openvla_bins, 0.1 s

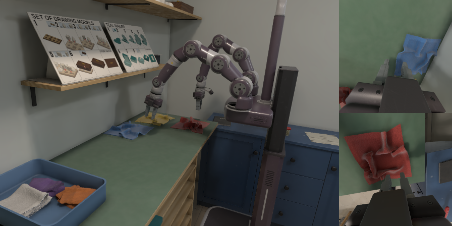R 213 -38 1765, -6 95 30, 41 -25 88, 26. L -120 18 1468, -27 89 37, -87 -39 30, 36. Base. Camera 1463, 5 -95 -29

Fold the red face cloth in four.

128 128 128 128 128 128 71 128 128 128 128 128 128 97 128 115 128
